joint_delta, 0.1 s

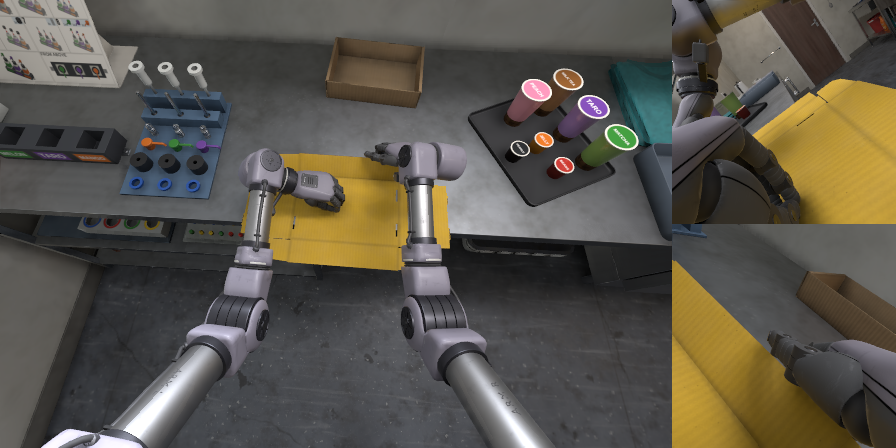R joints 33 -10 70 13 -70 -16, 646 -109 864, -6 19 -98, 93 37 1, 0, tips 65 96 80, 24 83 105, 5 85 111, -14 78 106, -33 69 91. L joints 29 -7 74 51 -94 -78, 540 35 854, 1 -35 -94, -2 94 -35, 0, tips 18 -47 120, 21 -58 125, 5 -57 125, -12 -59 122, -31 -60 109. Torso joints 476. Base. Head 3 69. Camera 217 4 1563, 36 2 -93, 6 -100 0

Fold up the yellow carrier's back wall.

R458512589552454445500t500500500i500497498m500499500r500500500l500500500 L491497489494513488517t494522506i500500499m500499500r500500500l500500500 B500500500
